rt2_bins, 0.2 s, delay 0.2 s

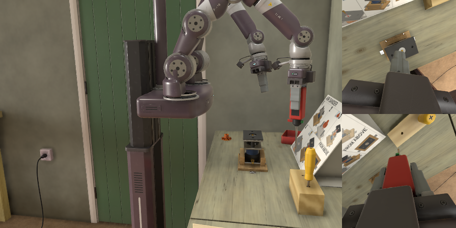R 464 -182 309, 0 -1 -100, -45 -90 1, 46. L 369 79 324, 18 -25 -95, -51 -85 13, 0. Base. Camera 288 -1278 518, -23 95 -22, 97 23 -3

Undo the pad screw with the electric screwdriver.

0 110 157 128 128 129 99 157 121 130 119 120 115 104 255 128 128 128
